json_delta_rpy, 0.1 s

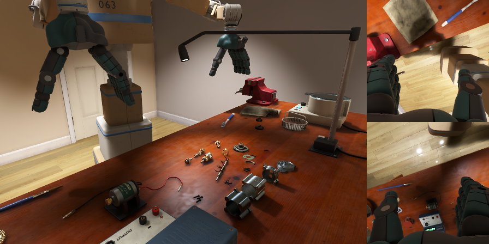R 662 -241 967, 0 0 -100, 0 100 0, 156, tips 0 -96 181, 43 93 184, 14 93 184, -14 93 184, -43 93 184. L 310 477 948, 0 0 -100, 0 -100 0, 156, tips 0 97 180, 43 -93 183, 14 -93 183, -14 -93 183, -43 -93 183. Camera 1247 -300 1094, -83 46 -33, 48 87 0

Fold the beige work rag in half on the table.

{"right": {"position": {"x": 0.0, "y": -0.2, "z": 0.2}}, "left": {"position": {"x": 0.2, "y": -0.5, "z": -0.3}, "rotation": {"roll": 0.0, "pitch": -0.1, "yaw": 0.0}, "thumb": {"thumb_x": 0.0, "thumb_y": -1.0, "thumb_z": 0.0}, "index": {"index_x": 0.0, "index_y": 1.0, "index_z": 0.0}, "middle": {"middle_x": 0.0, "middle_y": 1.0, "middle_z": 0.0}, "ring": {"ring_x": 0.0, "ring_y": 1.0, "ring_z": 0.0}, "little": {"little_x": 0.0, "little_y": 1.0, "little_z": 0.0}}}
